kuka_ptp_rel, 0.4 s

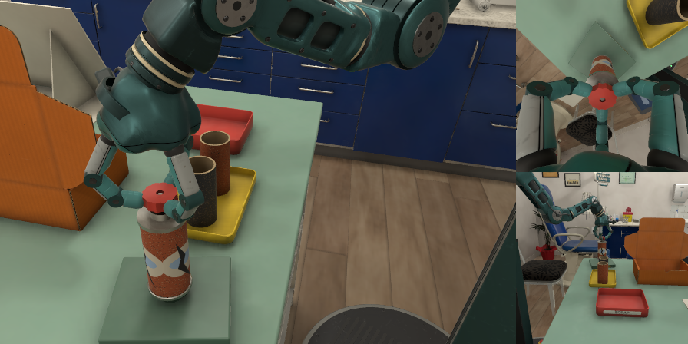R joints -71 29 82 -15 -74 -159, 270 482 1019, 0 0 -100, -65 -76 0, 33, tips 0 -24 136, 22 13 136, -21 12 135. Torso joints 834. Base. Camera -33 720 1320, 48 -67 -56, -80 -60 4

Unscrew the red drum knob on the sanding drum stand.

PTP_REL {A1 0.06, A2 -0.02, A3 0.19, A4 0.53, A5 -0.05, A6 -0.95}
GRIP(37.2)
SET_thumb({thumb_x 0.0, thumb_y -7.1, thumb_z 3.0})
SET_index({index_x 8.2, index_y 5.1, index_z 4.2})
SET_middle({middle_x -8.1, middle_y 4.6, middle_z 3.5})
